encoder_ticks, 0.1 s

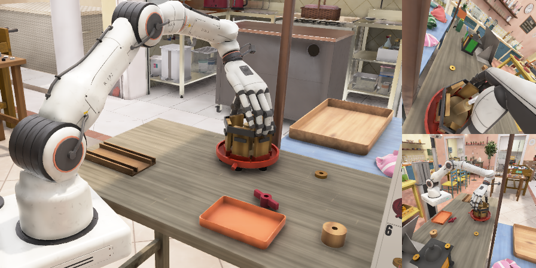R joints -20 46 59 -69 110 82, 725 108 138, 1 0 -100, -5 -100 -1, 136, tips 21 -21 173, 30 152 175, 5 151 178, -18 151 172, -40 144 147. Torso joints 461. Base. Camera -152 -791 589, 56 74 -37, 80 -59 2
1816,2572,2718,1260,3305,2980,136,21,-21,173,30,152,175,5,151,178,-18,151,172,-40,144,147,461,0,0,2048

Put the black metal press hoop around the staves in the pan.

1816,2574,2729,1268,3288,2996,136,21,-9,176,29,146,177,6,146,179,-18,148,173,-40,145,147,461,0,0,2048
